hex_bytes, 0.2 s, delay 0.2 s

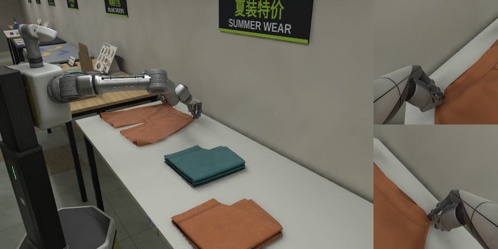R 15 752 1838, 4 100 3, 70 -5 71, 0, tips 21 60 129, 31 62 138, 5 46 130, -11 49 129. L -188 752 2126, 4 100 3, -90 5 -44, 0, tips 17 -41 135, 26 -53 135, 5 -54 136, -11 -52 132. Base. Camera 1587, -2 40 92, 100 4 0

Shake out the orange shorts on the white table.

800800800800800800FFF8008008008008008008008008008008008007EC7FE8198008008008267F688C8027F777D7F37FE7A67F48007BD7FB800800800
